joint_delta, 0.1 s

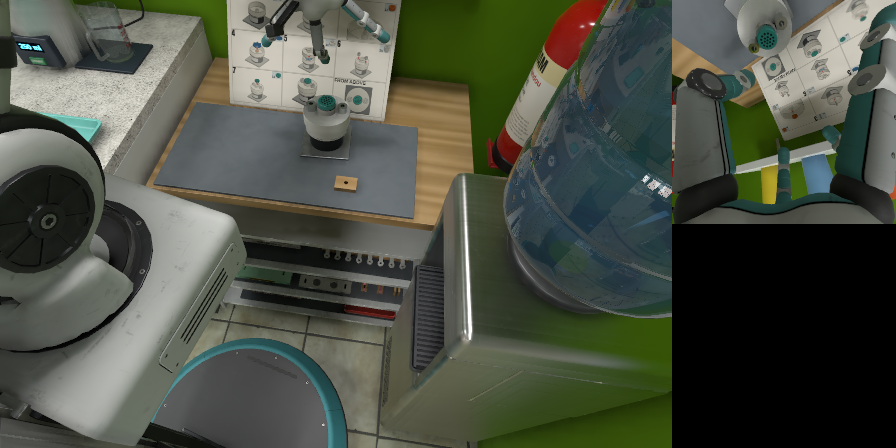R joints 0 25 116 5 9 -21, 659 0 309, 51 1 -86, 83 27 49, 109, tips 0 -63 146, 111 -36 131, 37 51 147, -37 50 146, -110 -35 132. Torso joints 822. Base. Camera 2 -266 704, 52 19 -83, 36 -93 2

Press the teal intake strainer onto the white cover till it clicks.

done
